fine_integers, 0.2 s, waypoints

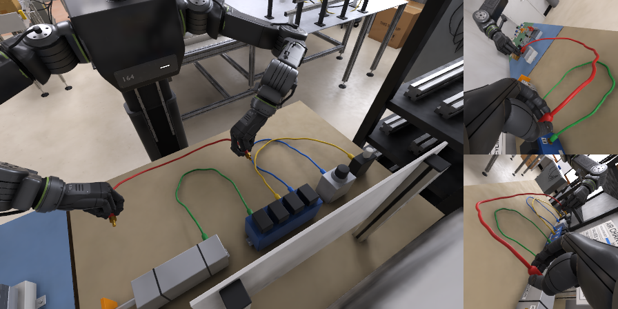R 482 -234 1037, 19 4 -98, 0 100 4, 9, tips 13 27 104, 20 49 106, 7 48 106, -8 36 47, -18 35 42. L 490 119 1038, 19 -5 -98, 5 100 -4, 10, tips 12 -26 104, 20 -48 105, 5 -48 104, -8 -36 47, -18 -35 43. Base. Camera 830 -106 1505, -57 31 -77, 52 86 -4
48176,-23362,103700,14,29492,544,907,1333,2702,10421,2011,4905,10557,702,4833,10571,-819,3619,4707,-1839,3510,4242,49001,11871,103778,646,29471,-641,951,1230,-2604,10421,1997,-4794,10541,477,-4836,10436,-823,-3606,4683,-1826,-3470,4274,0,0,0

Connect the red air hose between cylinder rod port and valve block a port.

49528,-23139,101129,109,29499,505,0,1512,4970,9462,1809,3888,10196,453,3722,10037,-826,3637,4703,-1813,3513,4235,50458,12029,101191,546,29468,-589,0,1417,-4141,9914,1809,-3857,10162,455,-4242,10156,-830,-3620,4656,-1798,-3473,4276,-68,33,4
